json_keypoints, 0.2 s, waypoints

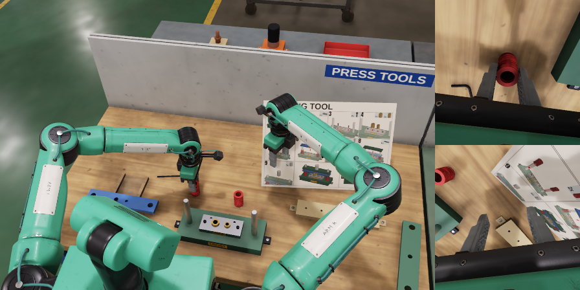R 650 -291 160, 0 0 -100, 83 -56 0, 56. L 606 -11 48, 0 0 -100, -100 8 0, 29. Base. Camera -319 -281 1231, 68 13 -72, 13 -99 -6
{"right": {"points": [649.9, -290.8, 279.8, 618.6, -269.5, 159.8, 681.5, -312.3, 159.9]}, "left": {"points": [605.9, -11.1, 168.1, 581.0, -8.6, 48.2, 630.1, -12.6, 48.0]}, "base": [0.0, 0.0, 0.000]}

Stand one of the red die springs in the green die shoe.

{"right": {"points": [649.9, -290.9, 279.8, 618.6, -269.7, 159.7, 681.4, -312.4, 159.8]}, "left": {"points": [599.0, -11.8, 194.0, 588.7, -10.7, 74.0, 608.8, -12.3, 74.0]}, "base": [0.1, -0.1, 0.000]}
